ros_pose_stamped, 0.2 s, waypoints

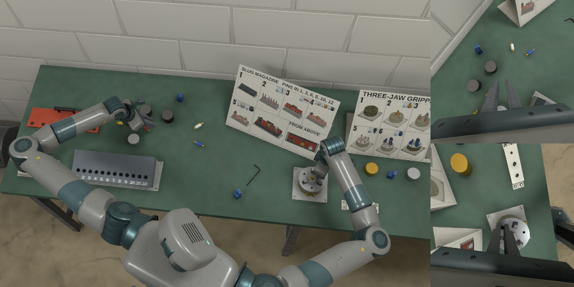R 647 -234 86, 0 -1 -100, -100 8 0, 9. L 533 474 121, 36 -21 -91, -50 -86 0, 19. Base. Camera -92 -252 1846, 35 23 -91, 46 -89 -5
right_pose: {position: {x: 0.6471, y: -0.2342, z: 0.0863}, orientation: {x: 0.680, y: -0.734, z: 0.002, w: 0.002}}
right_gripper: {position: 0.0094}
left_pose: {position: {x: 0.5326, y: 0.4742, z: 0.1215}, orientation: {x: 0.943, y: -0.255, z: 0.208, w: 0.057}}
left_gripper: {position: 0.0193}
base: {forward: 0.0000, left: 0.0000, turn_left: 0.000}

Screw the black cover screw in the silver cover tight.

right_pose: {position: {x: 0.6475, y: -0.2339, z: 0.0864}, orientation: {x: 0.527, y: -0.850, z: 0.002, w: 0.003}}
right_gripper: {position: 0.0000}
left_pose: {position: {x: 0.5326, y: 0.4743, z: 0.1214}, orientation: {x: 0.943, y: -0.255, z: 0.208, w: 0.056}}
base: {forward: -0.0001, left: 0.0000, turn_left: 0.000}
